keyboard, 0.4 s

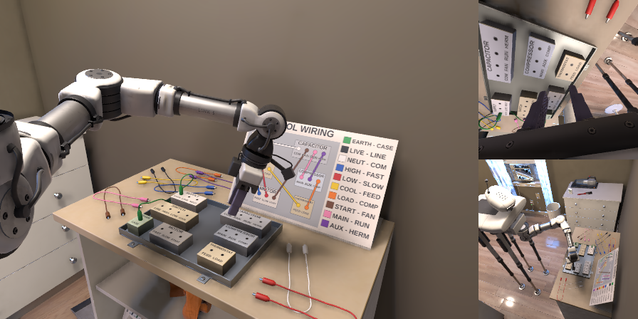R -10 408 688, -36 93 0, 0 0 -100, 36. Base. Camera 560, 0 39 92, 100 -1 0

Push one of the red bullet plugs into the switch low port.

> d61 f40 s67 i4 e18 j19
